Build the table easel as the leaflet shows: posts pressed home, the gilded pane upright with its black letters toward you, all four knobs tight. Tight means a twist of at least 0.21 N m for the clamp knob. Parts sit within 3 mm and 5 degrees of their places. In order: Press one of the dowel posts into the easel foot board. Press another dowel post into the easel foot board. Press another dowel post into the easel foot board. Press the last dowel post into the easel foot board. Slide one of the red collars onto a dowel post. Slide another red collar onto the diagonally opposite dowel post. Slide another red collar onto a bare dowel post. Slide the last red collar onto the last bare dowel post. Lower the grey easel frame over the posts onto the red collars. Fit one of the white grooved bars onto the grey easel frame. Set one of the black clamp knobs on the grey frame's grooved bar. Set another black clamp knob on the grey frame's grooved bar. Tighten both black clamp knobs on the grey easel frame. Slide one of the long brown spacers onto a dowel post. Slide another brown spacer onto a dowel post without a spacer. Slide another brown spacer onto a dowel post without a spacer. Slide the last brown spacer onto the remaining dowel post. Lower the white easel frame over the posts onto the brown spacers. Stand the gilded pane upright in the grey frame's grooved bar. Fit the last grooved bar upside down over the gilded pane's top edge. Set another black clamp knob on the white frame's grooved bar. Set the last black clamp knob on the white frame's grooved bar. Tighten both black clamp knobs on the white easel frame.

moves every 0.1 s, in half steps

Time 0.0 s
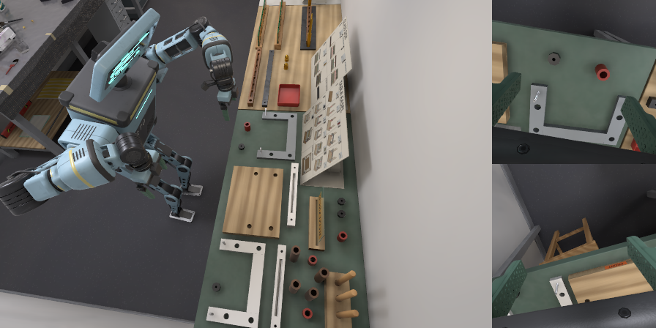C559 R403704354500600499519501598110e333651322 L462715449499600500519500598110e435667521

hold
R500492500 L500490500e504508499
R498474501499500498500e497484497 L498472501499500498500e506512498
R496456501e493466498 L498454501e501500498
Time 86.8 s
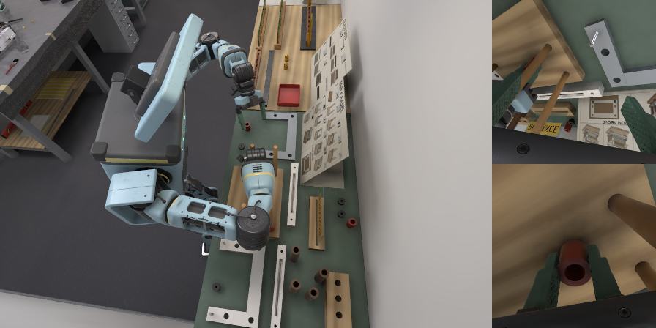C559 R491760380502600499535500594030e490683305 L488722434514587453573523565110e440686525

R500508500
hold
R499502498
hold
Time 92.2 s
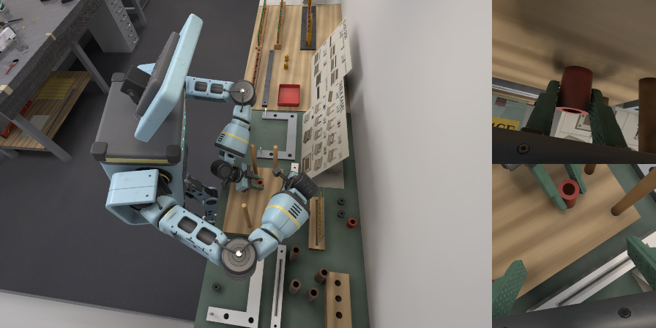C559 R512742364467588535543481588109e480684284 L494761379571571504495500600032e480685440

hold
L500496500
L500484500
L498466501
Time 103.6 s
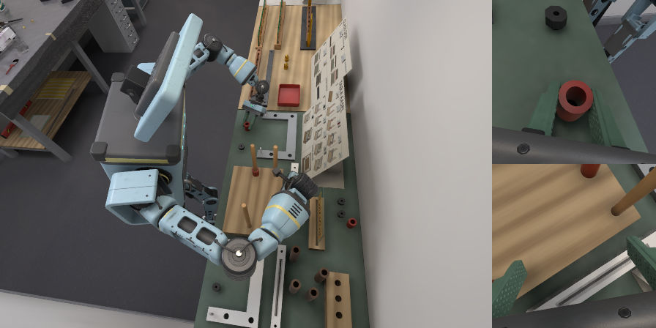C559 R512742364467587535543481588109e480684284 L474767465459563435415499553031e437689526

L504454493
L509430481
L517416459
L527412438499502502500
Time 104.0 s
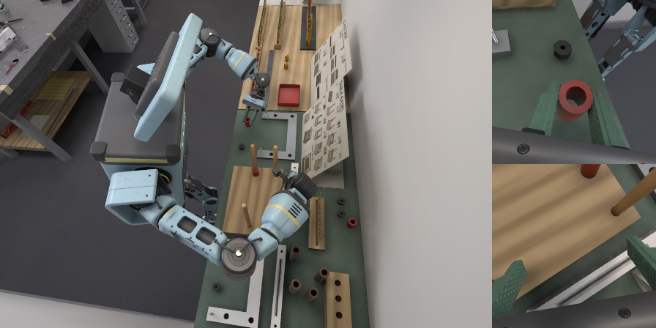C559 R511742364467588535543481588109e480684284 L477751459459564435415499553031e437684527

L532410426499504502500e541466477
L535412421e546460472
L535412421500502500500
L535412421500504500500
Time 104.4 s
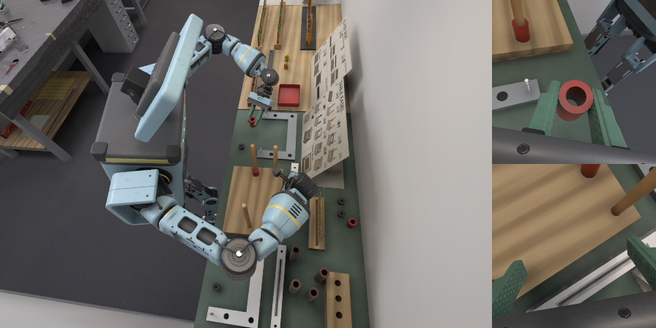C559 R512742364467588535543481588109e481684284 L484731442456563436417499555031e447676521

L536416418
L537422416498502499500e554464449
L539426413498502499500e555462440
L540428409500504500500
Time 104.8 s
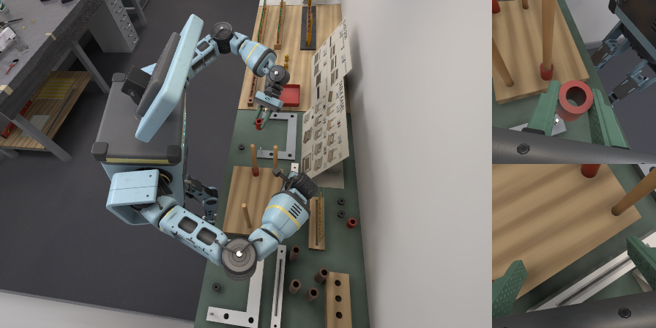C559 R512742364467588535543481588109e481685284 L493714423455563437418499557031e458668509

L543430406
L542438404500502500500
L542442404e546474411
L541446406499502498500e541474406
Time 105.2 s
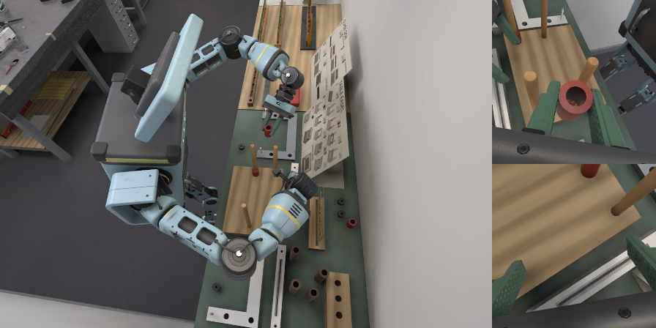C559 R512742364467588535543481588109e481684284 L502701403453563438419499559031e470662491

L534464419e534486417
L525496438e525504438
L518514463e514510464
L509522487
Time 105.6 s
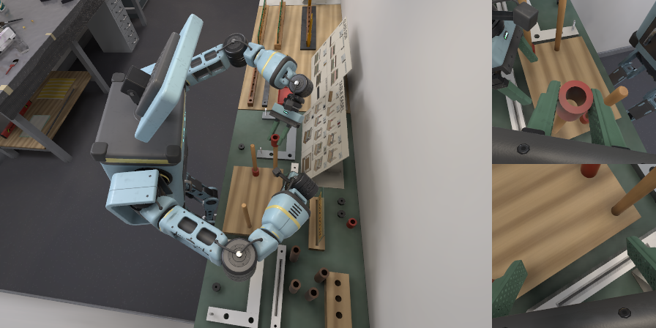C559 R512742364467587535543481588109e480684284 L507700391454564438420499560031e476661477

L502518499
L498508501
hold
hold
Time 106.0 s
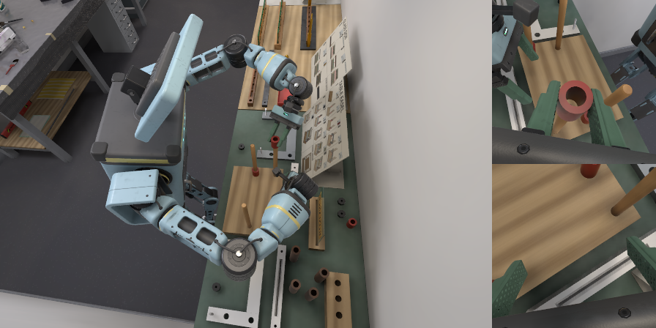C559 R512742364467588535543480588109e480684284 L507702391454564438420499560031e476662477

hold
L501502502
L500504500
L500508500
L500510500
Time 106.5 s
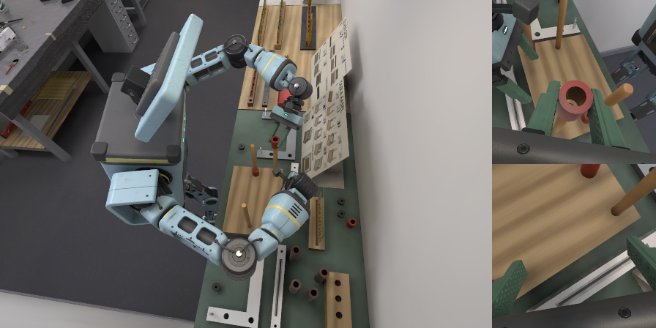C559 R512742364467588535543481588109e480684284 L507703391454564438420499560031e476663477

L500510500
L500508500
L500508500
L500510500
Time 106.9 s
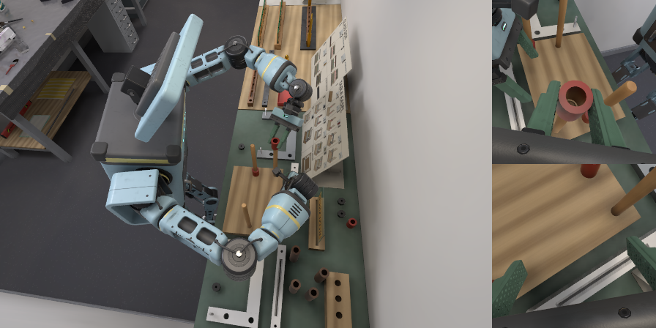C559 R512742364467588535543481588109e480684284 L507705391454564438420499560031e476664477

L500508500
hold
hold
L500518500
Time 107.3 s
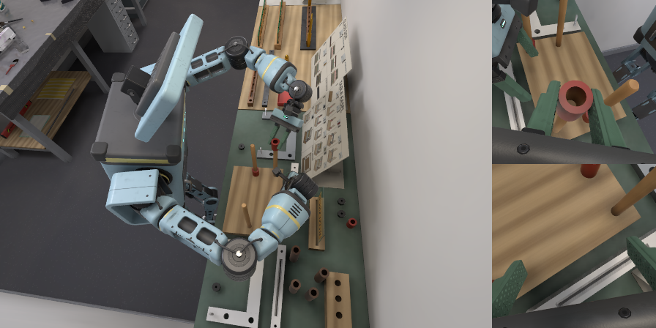C559 R512742364467588535543481588109e480684284 L507706391454564438420499560031e476664477

L500538500
L500564500
L500582500e506538498
L500592500e507542494
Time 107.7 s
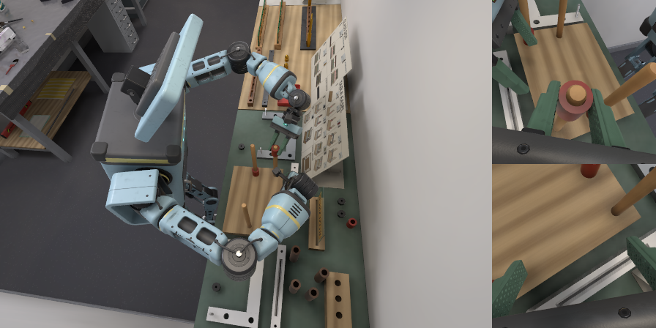C559 R512742364467588535543481588109e480684284 L507719391453564438420499560031e477671477

L500590500e507546494
L500592500e506550492
L500592500e505552488
L500590500e502552487
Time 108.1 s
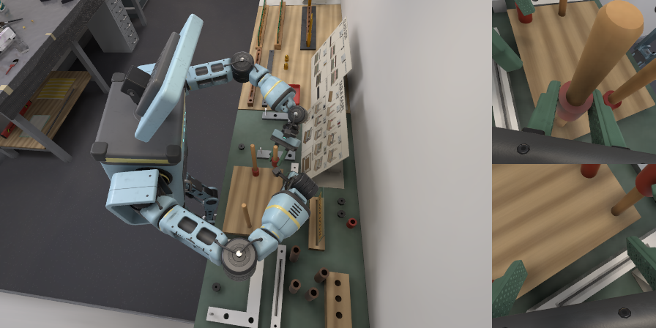C559 R512742364467588535543481588109e480684284 L507739391453563438420499560031e479682475

L500590500e501552483
L500584500e501548483
L502570499
L500550500
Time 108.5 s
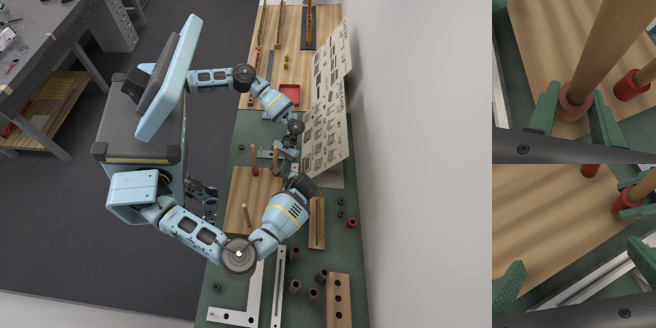C559 R512742364467587535543481588109e481685284 L507757391453563438420499560031e479693471

L500528500
L501514502
hold
hold
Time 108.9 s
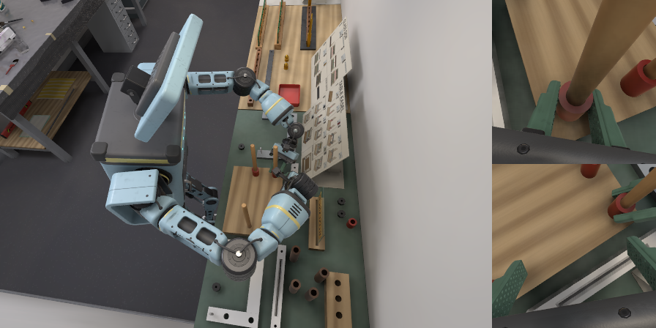C559 R512742364467588535543481588109e480684284 L507760391454563438420499559031e478695470

L500500500500500500515
hold
hold
hold
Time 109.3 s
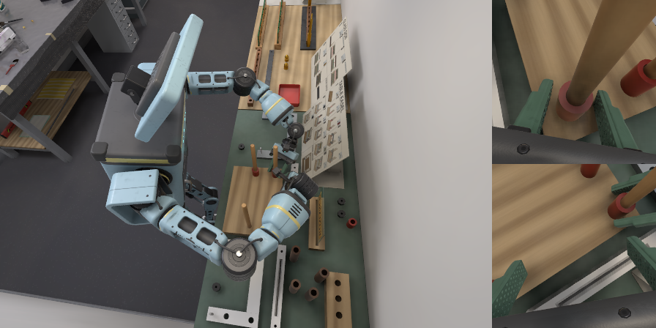C559 R512742364467587535543481588109e481685284 L507761391454563438420499560046e478695470

R500498500500502500460 L502498501
R500492500501508502460 L507488510
R502480501499518504460 L515476523500500500540
R503464503500534506460 L523458543500500500540
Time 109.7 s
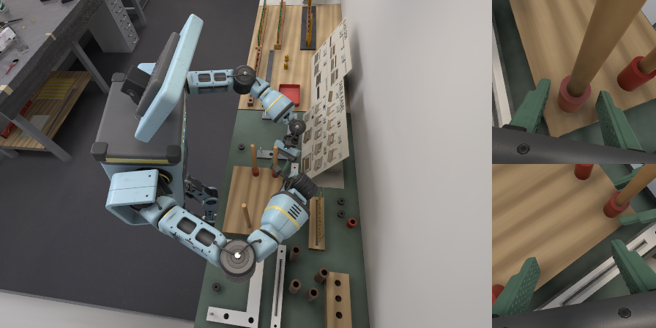C559 R512739364469587538552482583071e480684283 L510757394454563438420499560058e478694472

R504450505503550510469 L520446561502502499540
R504440505503558511500 L490440578512514490540
R504436505504562513500e473468464 L453446587521528481530e482414566
R506434505505564511500 L438454585529540472500e477400557
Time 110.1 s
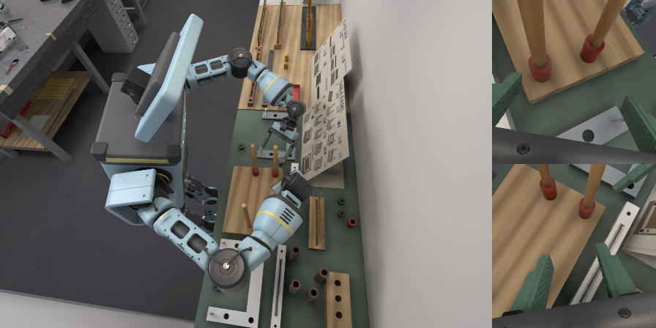C559 R513728365481584550581485557047e475678276 L507746409453571448426500567109e476681483

R505436503507564510500 L433464576531546466500e474402545
R507438502509564510500 L427476555532548459500
R509436502511564509500 L423486536529550456500
R509434502512564507500 L417498510524550455500
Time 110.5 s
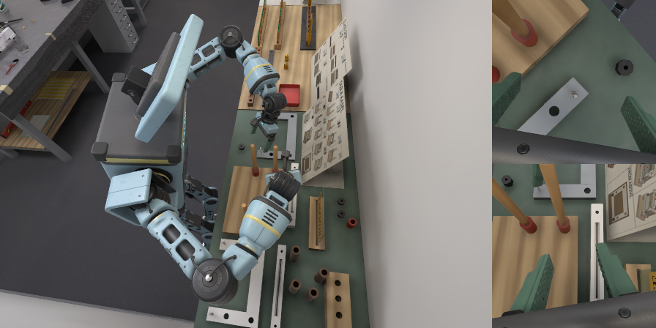C559 R515712366506579560599489504047e468672269 L489740422469594486458500591110e470661491

R508436500512564507500 L416508490518548457500
R510436499512564507500e472460483 L423512479513542461500
R510436499512564505500 L437512477509534466500
R510436497513562500500 L455508482503524476500e500464465
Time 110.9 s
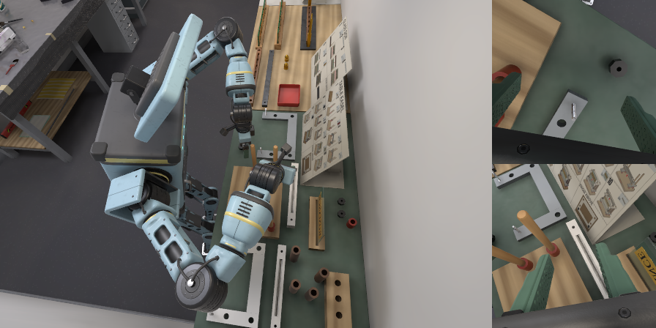C559 R517697366534574558590493457047e462664265 L474743418495600500487499599110e468649485

R509440495513560500500 L472506490502514487500
R510446497511552501500 L488502495500506494500
R508458498508542500500
R504472499506530498500
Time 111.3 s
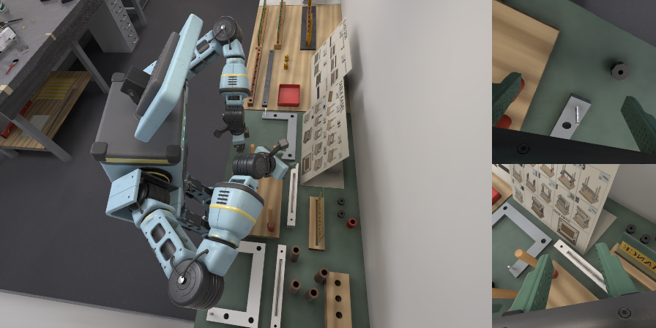C559 R519687365554569548568497427047e460658266 L471743417500600500491500600110e468646482

R502482499504518499500
R501492498502508499500
hold
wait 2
B500500501
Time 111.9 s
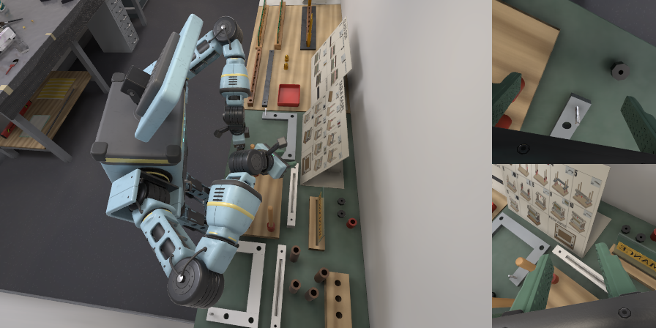C559 R519685364558568546564497423047e460656266 L471743417499600500491500600110e468646482

B499498508
B496496522
B494492539
L498498499 B492489552
